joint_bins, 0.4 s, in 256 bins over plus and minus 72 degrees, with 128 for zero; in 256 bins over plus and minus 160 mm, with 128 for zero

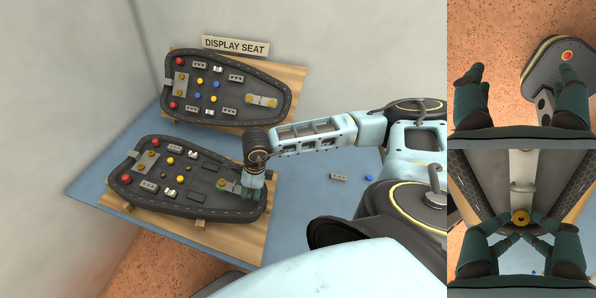R joints 72 73 -97 132 -109 80 -73, 319 -256 904, -6 -6 -100, 71 -70 0, 30, tips 19 -23 130, 19 23 131, -19 10 127, -19 -10 127. L joints -21 28 -41 52 -163 18 -30, 63 318 485, 0 0 -100, 48 -88 0, 112, tips 19 66 131, 19 -66 131, -19 -66 131, -19 66 131. Torso joints 755. Base. Head -29 50. Camera 119 -37 1451, 56 -31 -77, -48 -88 0

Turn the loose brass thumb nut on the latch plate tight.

134 128 122 128 125 126 76 49 128 130 129 128 124 128 128 129 130 128 127 130 128 128 128 128 128 128 128 255 128 128 128 128 128 128 128 128 128 128 128 128 128 128 128 128 128 128
